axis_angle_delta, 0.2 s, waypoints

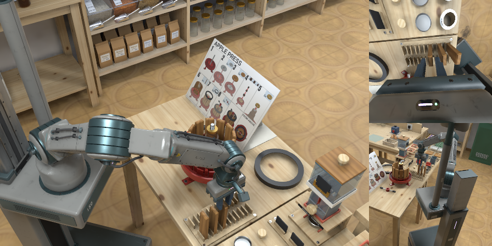R 584 37 923, 0 0 -100, -68 -73 0, 24. Base. Camera 647 -653 1936, -19 69 -70, 97 26 0

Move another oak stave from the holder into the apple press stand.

position: 0.0 0.0 -1.6; rotation: -0.43 -0.61 -0.67 0.2
base: 0.0 0.0 0.0
